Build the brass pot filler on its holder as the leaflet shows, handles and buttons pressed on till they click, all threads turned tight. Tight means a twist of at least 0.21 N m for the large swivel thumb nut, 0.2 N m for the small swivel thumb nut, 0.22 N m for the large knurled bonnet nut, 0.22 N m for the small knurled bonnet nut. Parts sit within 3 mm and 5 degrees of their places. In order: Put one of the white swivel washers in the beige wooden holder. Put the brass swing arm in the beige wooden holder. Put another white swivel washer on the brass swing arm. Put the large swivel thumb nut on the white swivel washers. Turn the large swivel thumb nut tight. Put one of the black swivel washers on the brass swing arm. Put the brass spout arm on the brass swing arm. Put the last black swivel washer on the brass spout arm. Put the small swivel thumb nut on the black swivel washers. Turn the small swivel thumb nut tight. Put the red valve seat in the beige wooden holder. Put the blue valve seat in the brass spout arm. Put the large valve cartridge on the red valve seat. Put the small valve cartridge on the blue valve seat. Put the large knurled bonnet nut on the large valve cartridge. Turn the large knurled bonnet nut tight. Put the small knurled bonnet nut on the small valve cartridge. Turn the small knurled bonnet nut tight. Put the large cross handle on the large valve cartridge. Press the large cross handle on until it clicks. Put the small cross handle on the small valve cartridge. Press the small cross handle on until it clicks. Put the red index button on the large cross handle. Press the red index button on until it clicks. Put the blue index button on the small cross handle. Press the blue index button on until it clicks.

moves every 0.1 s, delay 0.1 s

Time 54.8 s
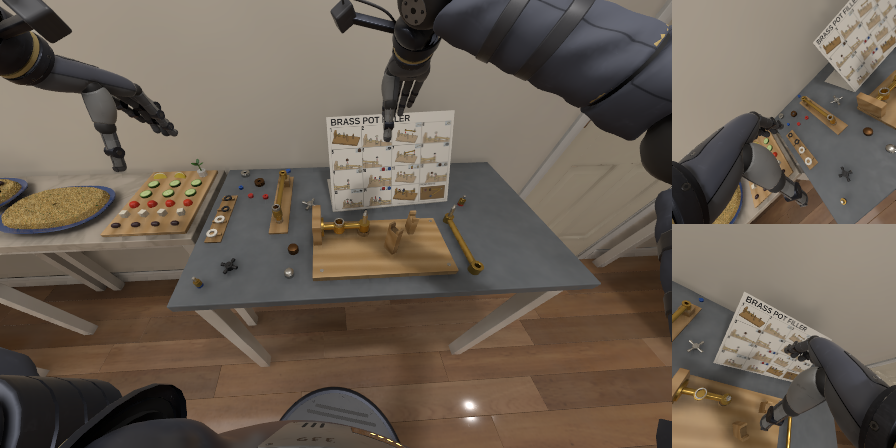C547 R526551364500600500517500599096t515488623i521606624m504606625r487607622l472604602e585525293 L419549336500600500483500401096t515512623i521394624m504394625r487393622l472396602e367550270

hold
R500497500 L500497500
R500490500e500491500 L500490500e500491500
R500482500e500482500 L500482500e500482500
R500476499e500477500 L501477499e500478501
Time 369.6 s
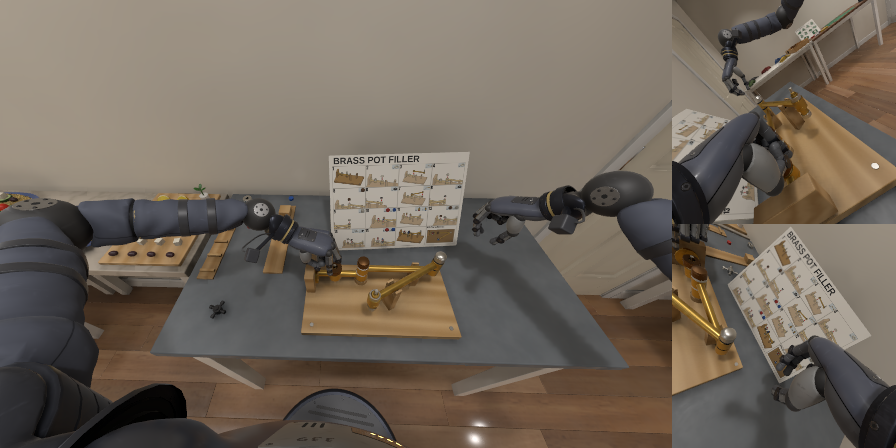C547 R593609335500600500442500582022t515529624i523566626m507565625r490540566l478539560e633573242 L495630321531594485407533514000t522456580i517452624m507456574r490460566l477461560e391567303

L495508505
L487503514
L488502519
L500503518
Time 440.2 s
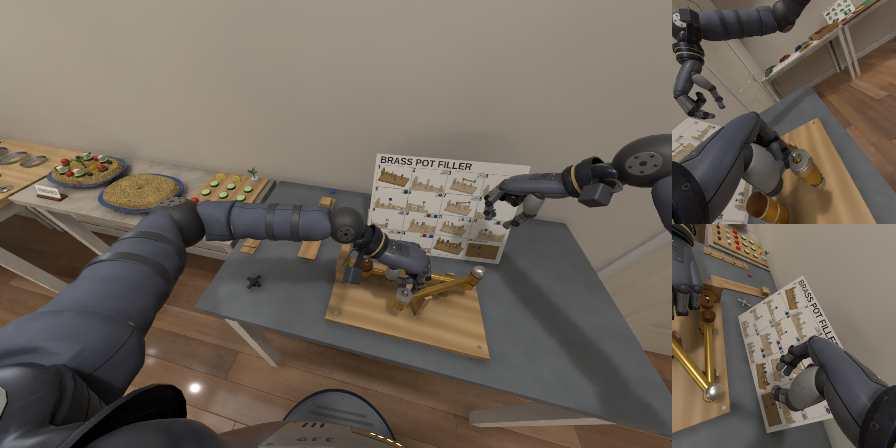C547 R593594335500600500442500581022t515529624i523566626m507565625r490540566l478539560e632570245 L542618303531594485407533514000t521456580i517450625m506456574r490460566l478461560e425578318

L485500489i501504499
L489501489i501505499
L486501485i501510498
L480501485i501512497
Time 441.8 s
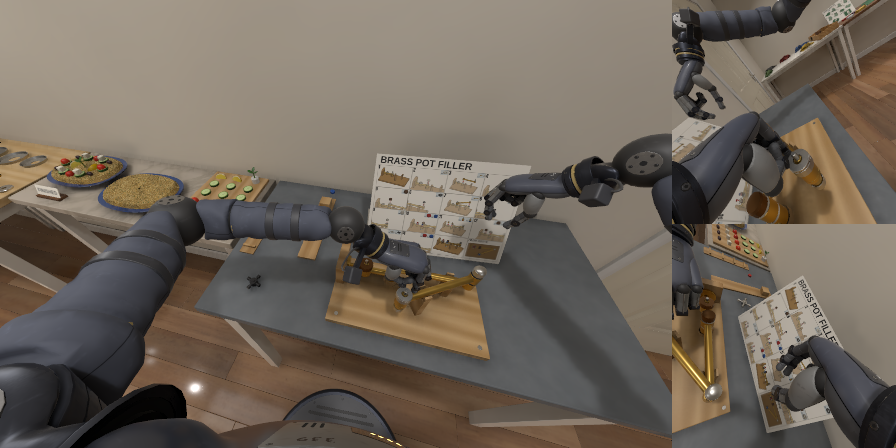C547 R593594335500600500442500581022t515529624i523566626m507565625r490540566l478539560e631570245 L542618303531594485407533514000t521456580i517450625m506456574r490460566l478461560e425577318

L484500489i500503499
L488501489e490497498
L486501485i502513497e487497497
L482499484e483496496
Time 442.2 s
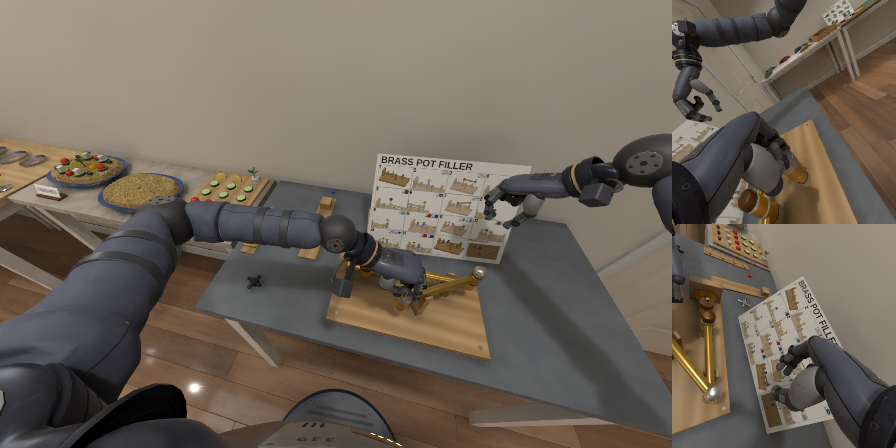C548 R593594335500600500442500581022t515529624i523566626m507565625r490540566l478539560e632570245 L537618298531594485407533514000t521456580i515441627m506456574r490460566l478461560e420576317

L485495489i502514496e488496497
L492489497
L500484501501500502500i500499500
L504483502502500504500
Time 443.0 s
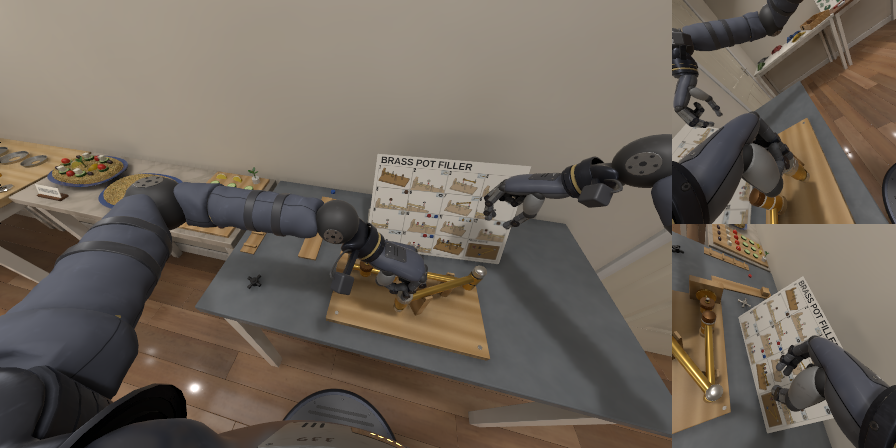C547 R593594335500600500442500581022t515529624i523566626m507565625r490540566l478539560e633570245 L535610298517598492403519516000t521457580i518455623m506456574r490460566l478461560e425566321

L506498507505500511500
L506499506505500510500
L504500504504500508500
L502500502503501505500
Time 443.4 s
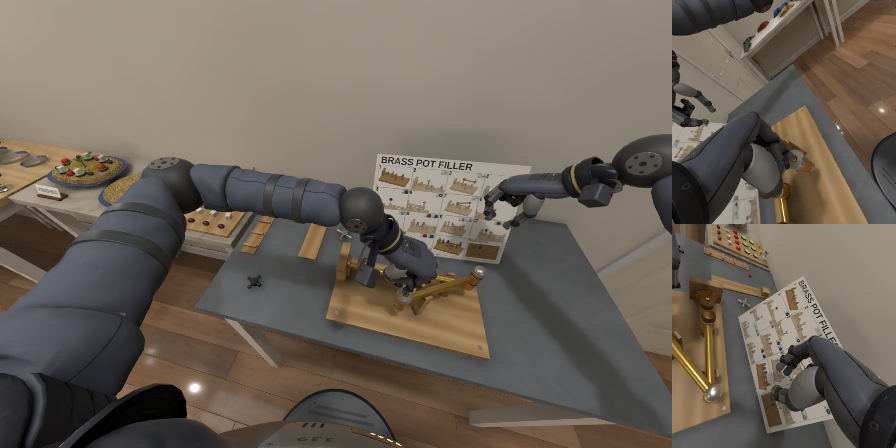C547 R593594335500600500442500581022t515529624i523566626m507565625r490540566l478539560e632570245 L536610301502600499402503517000t521457580i518455623m506456574r490460566l478461560e433559323

L500500501
L500500501500500501500
hold
hold
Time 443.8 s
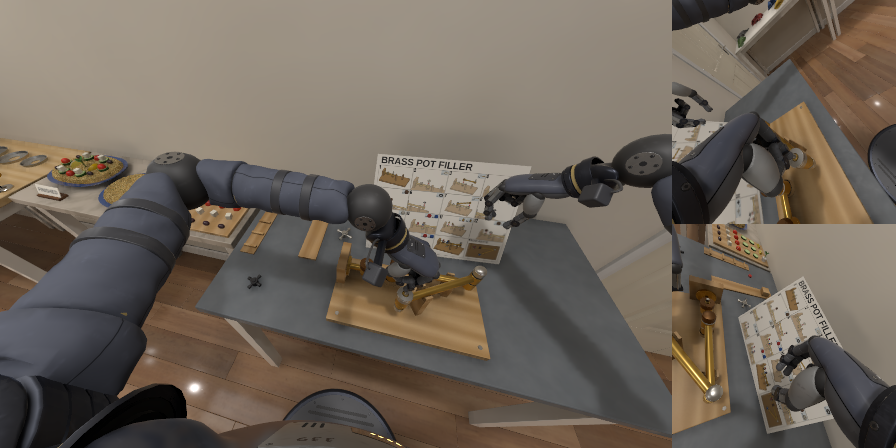C547 R593594335500600500442500581022t515529624i523566626m507565625r490540566l478539560e633570245 L537610301500600500402500518000t521457580i518455623m506456574r490460566l478461560e435558323

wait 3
Lt500499502i499495502m500500501
Lt499500515i498481505m500499512
Lt497516537i499462505m499488533
Lt495544541i503451501m499459547
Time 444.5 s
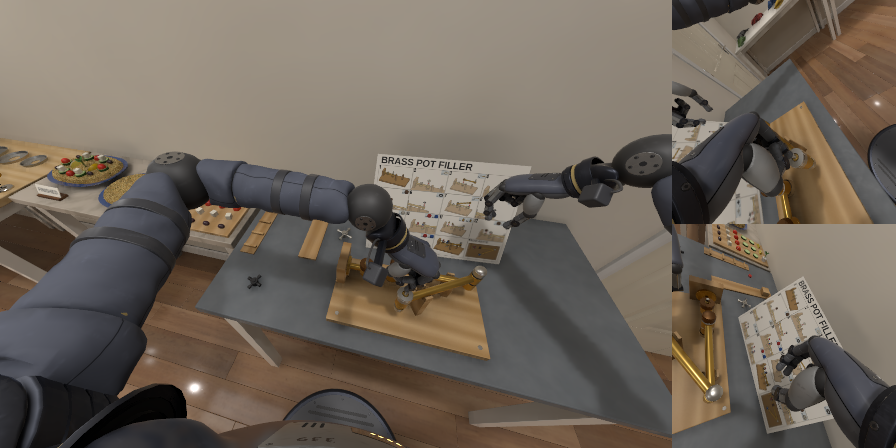C547 R593594335500600500442500581022t515529624i523566626m507565625r490540566l478539560e632570245 L537610301500600500402500518000t520456589i516445627m506457581r490460566l478461560e435558323

Lt495554526i506461498m500445538l501500500
Lt497540508i505475496m501452518
Lt499520498i504486496m501472502
Lt500507499m501488499
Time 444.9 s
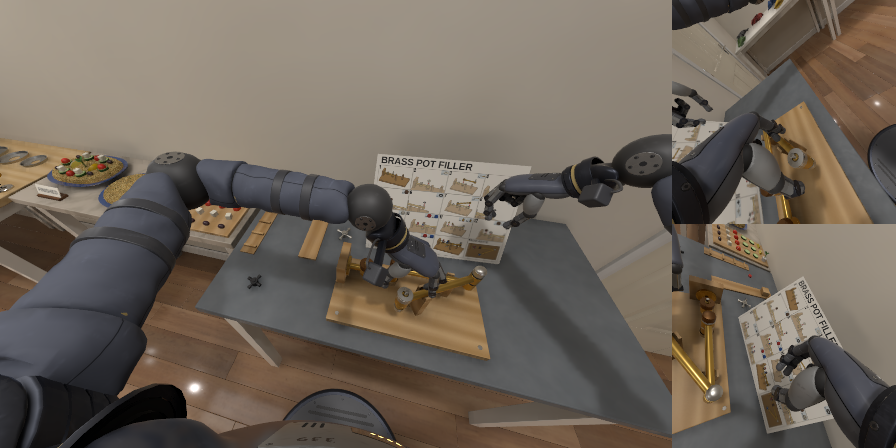C547 R593594335500600500442500581022t515529624i523566626m507565625r490540566l478539560e632570245 L537610301500600500402500518092t515508624i521401626m506402626r490460566l478461560e435558323

Li502494498
hold
hold
Lt500494501i500504500m500506500
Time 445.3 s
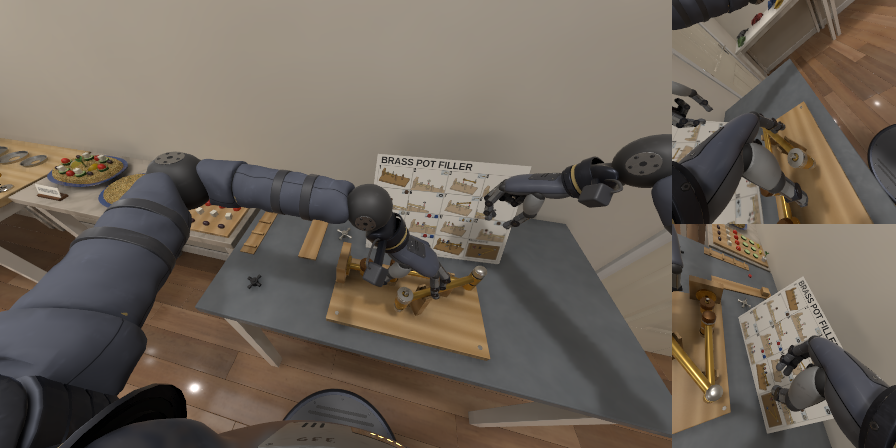C547 R593594335500600500442500581022t515529624i523566626m507565625r490540566l478539560e632570245 L537610301500600500402500518096t515512623i523397625m506394625r490460566l479461560e435558323

Lt500488501i500510500m500512500
Lt500485501m500512500
Lt500487500i500505498m500512500
Lt500487500i500507499m500512500
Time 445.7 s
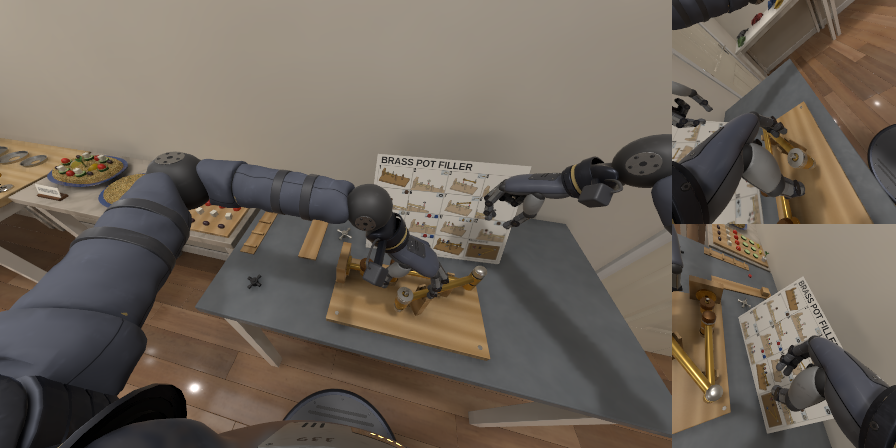C547 R593594335500600500442500581022t515529624i523566626m507565625r490540566l478539560e632570245 L537610301500600500402500518075t515497624i523408626m506407625r490460566l479461560e435558323

Lt500487500i500511500m500512500
Lt500488500i500513500m500512500
Lt500496500i500512500m500506500
Lt500498500i500505500m500505500
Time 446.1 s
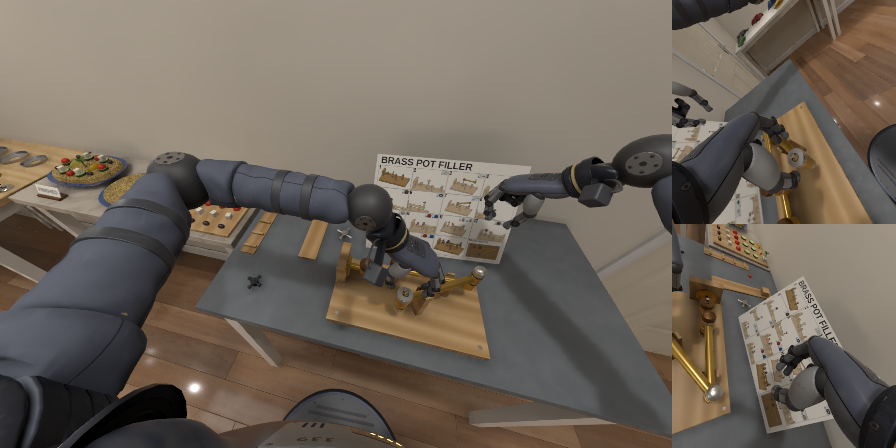C547 R593594335500600500442500581022t515529624i523566626m507565625r490540566l478539560e632570245 L537610301500600500402500518048t515484624i523422625m506421625r490460566l479461560e435558323

Lt500498500i500504500m500504500
hold
Lt500496500i500504500
Lt499500500i501500500
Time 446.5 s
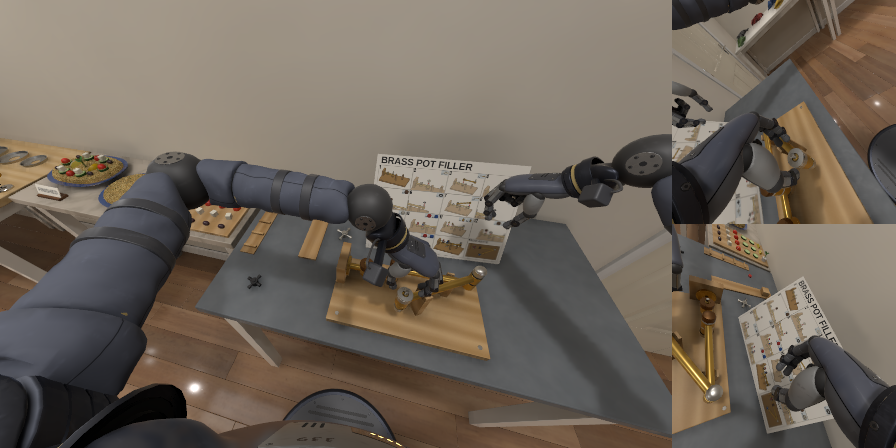C547 R593594335500600500442500581022t515529624i523566626m507565625r490540566l478539560e632570245 L537610301500600500402500518041t515482624i523426625m506425625r490460566l479461560e435558323

Lt500499500
L500501500
L500505500
L500509500
L501511501
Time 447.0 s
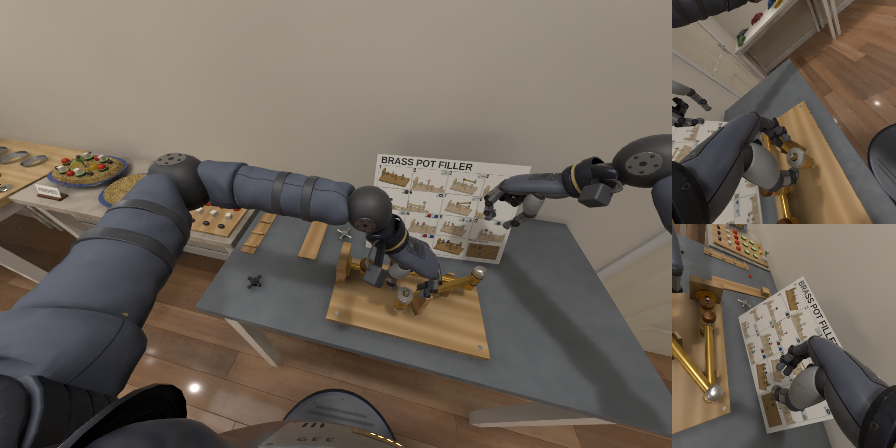C547 R593594335500600500442500581022t515529624i523566626m507565625r490540566l478539560e632570245 L537612301500600500402500518041t515481624i524425625m506425625r490460566l479461560e435560323

L501511500
L500510500e501501500
L500510500e501502500
L500510500
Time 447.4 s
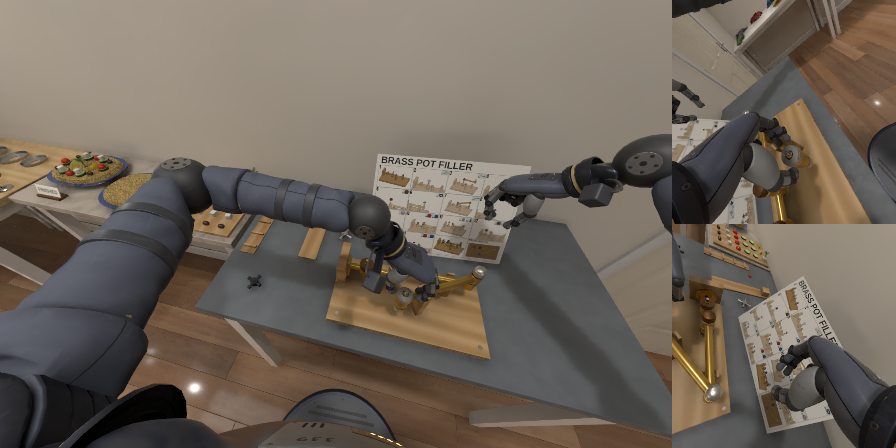C547 R593594335500600500442500581022t515529624i523566626m507565625r490540566l478539560e632570245 L537616302500600500402500518041t515481624i524425625m506425625r490460566l479461560e436561323

L500508499
L499504500
hold
L500500500
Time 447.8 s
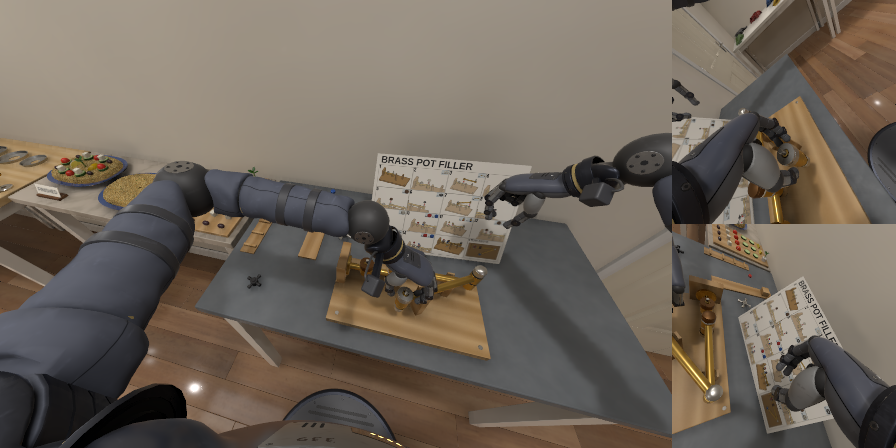C547 R593593335500600500442500581022t515529624i523566626m507565625r490540566l478539560e632570245 L537618302500600500402500518041t515481624i524425625m506425625r490460566l479461560e436562323

Lt500494500i500506500m500506500
Lt500498500i500503500m500502500
Lt501490498i499505499m500505499r500500499l500500499
Lt500496500i500505500m500504500r500501500l501500500
Lr500500501
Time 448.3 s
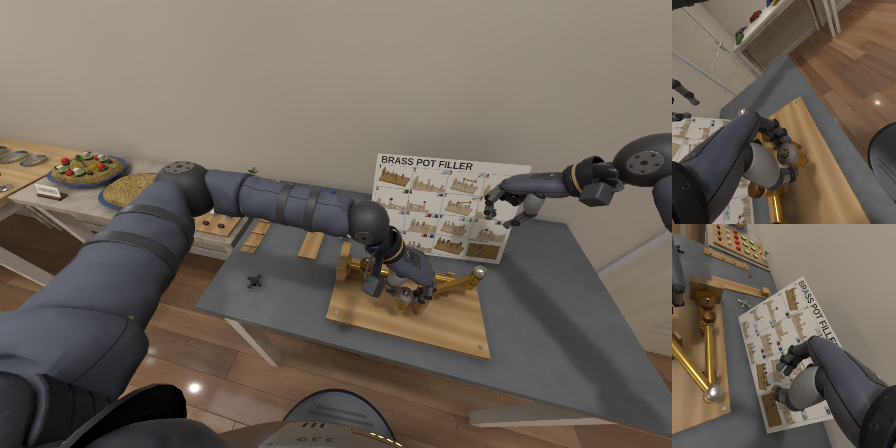C547 R593593335500600500442500581022t515529624i523566626m507565625r490540566l478539560e632570245 L537619302500600500402500518031t516476624i524430625m506429625r490460566l478461559e436562323

Lt500502500i500499500m500499500
Lt501489497i499504498m500505498r500499498l500500499
Lt502477493i498510497m500510496r500500497l500500497
Lt503470490i498514496m500514495
Lr500500497l501500497
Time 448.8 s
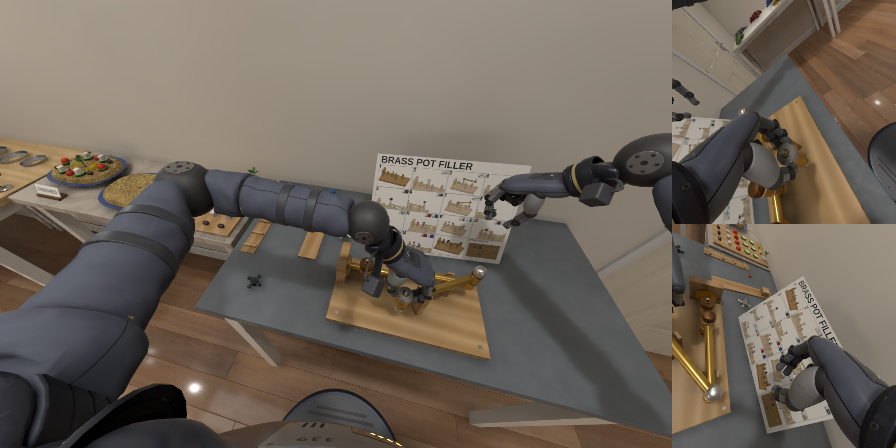C547 R593593335500600500442500581022t515529624i523566626m507565625r490540566l478539560e632570245 L537619302500600500402500518028t516474624i524431625m506432625r490460564l479461558e436562323

Li498515496m499514495r500500497l501499497
Lt502472490
L500500500500503500500r500500497l500500498
L500500500500510500500l500500498
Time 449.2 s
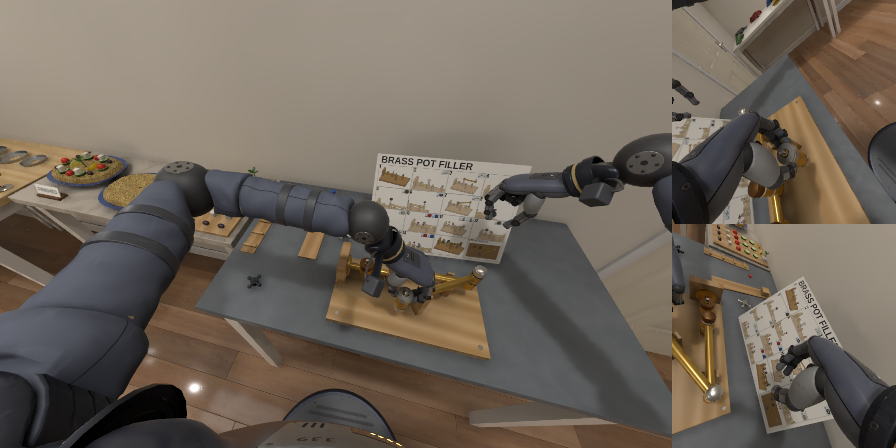C547 R593593335500600500442500581022t515529624i523566626m507565625r490540566l478539560e632570245 L537619302500600500402500518027t516474624i524432625m506432625r490460561l479460555e436563323

L500500500500516500500
L500500500500519500500r500499497l500499498
L500500500500520500500
L500500499500521500500
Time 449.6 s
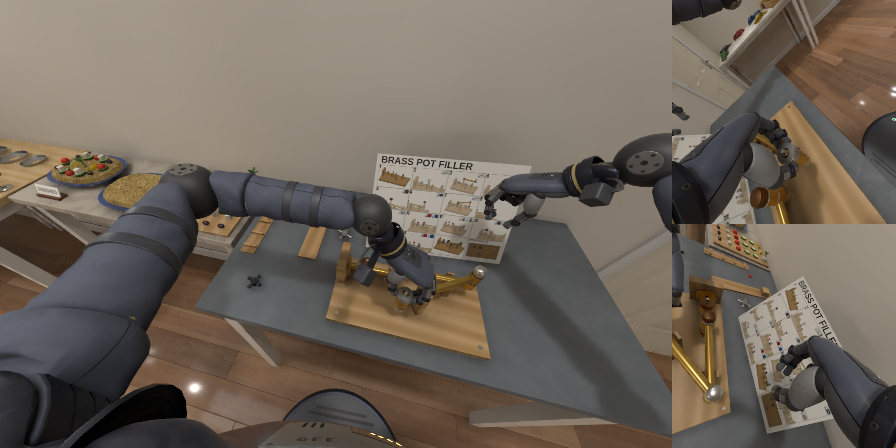C547 R593593335500600500442500581022t515529624i523566626m507565625r490540566l478539560e632570245 L537619302500600500409500541026t518474624i523431625m505433624r490459558l479460552e438565323

L500500499500521500500t499471490r500499499l500499499
L500500499500520500500
L500500499500520500500t497471490m501512496r499499499l500499499
L500500499500520500500e515501500
